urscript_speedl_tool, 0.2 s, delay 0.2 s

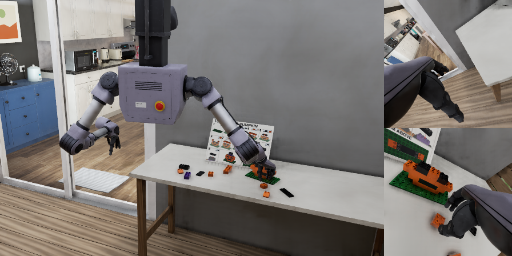R 438 868 1847, 0 100 0, 81 0 58, 44, tips 15 17 124, 23 76 125, 5 76 125, -11 40 66, -27 38 59. L -456 782 2015, 0 100 0, -18 0 -98, 96, tips 15 12 123, 26 -105 124, 5 -106 125, -16 -106 122, -40 -102 103. Base. Camera 929, 1 30 95, 100 -2 0

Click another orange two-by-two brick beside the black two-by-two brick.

speedl(in_tool([0.001, -0.001, 0.082, 0.00, 0.00, 0.05]), a=5) # right
rq_move(137) # right
set_thumb([0.000, 0.000, 0.000]) # right
set_index([0.000, 0.000, 0.000]) # right
set_middle([0.000, 0.000, 0.000]) # right
set_ring([0.000, 0.000, 0.000]) # right
set_little([0.000, 0.000, 0.000]) # right
speedl(in_tool([0.000, 0.000, 0.000, 0.00, 0.00, 0.00]), a=5) # left
rq_move(0) # left
set_thumb([0.000, 0.000, 0.000]) # left
set_index([0.000, 0.000, 0.000]) # left
set_middle([0.000, 0.000, 0.000]) # left
set_ring([0.000, 0.000, 0.000]) # left
set_little([0.000, 0.000, 0.000]) # left
set_base([0.000, 0.000, 0.00])
